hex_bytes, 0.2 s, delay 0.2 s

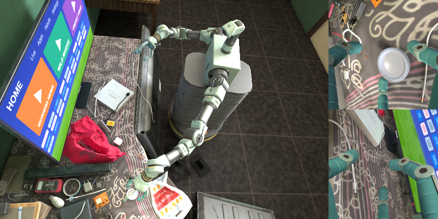R -59 1047 1029, -65 26 -71, -73 -49 48, 64, tips 0 -51 147, 16 10 147, -44 25 147. L -54 1144 119, -48 75 -46, -37 30 88, 82, tips 0 50 147, 40 -22 146, -44 -26 147. Camera 1180, 9 87 49, 99 -11 0

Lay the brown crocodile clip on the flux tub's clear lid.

8008008008008008008CE8008008008008008008008008008407F770E7F680280B6B78008008008047F0801800800800
